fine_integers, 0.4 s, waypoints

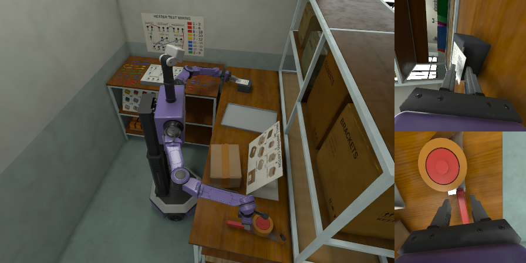R 478 -660 79, 16 -4 -99, -21 -98 0, 46. L 579 672 79, 93 -22 -28, -27 10 -96, 24. Base. Camera 225 -1143 1276, -1 69 -72, 100 0 -1
47778,-65966,7883,30962,-3211,2552,4625,57888,67189,7887,-12416,16251,-11820,2400,0,0,0

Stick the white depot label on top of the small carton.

47782,-65965,7889,30962,-3211,2553,4625,57659,67103,8227,-12367,16312,-11863,0,-1,0,0
